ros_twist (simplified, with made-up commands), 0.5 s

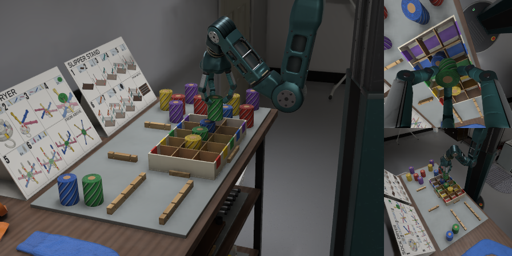R 327 -141 174, 0 -1 -100, -26 97 -1, 42, tips 0 -30 151, 26 15 151, -24 14 151. Base. Camera 341 1418 729, 4 -92 -39, -100 -3 -2

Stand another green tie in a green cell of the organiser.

twist: {linear: {x: -0.027, y: 0.118, z: -0.049}, angular: {x: 0.00, y: 0.01, z: 0.20}}
gripper: {position: 0.027}
thumb: {thumb_x: 0.000, thumb_y: 0.000, thumb_z: 0.000}
index: {index_x: 0.000, index_y: 0.000, index_z: 0.000}
middle: {middle_x: 0.000, middle_y: 0.000, middle_z: 0.000}
cmd_vel: {linear: {x: 0.000, y: 0.000}, angular: {z: 0.000}}
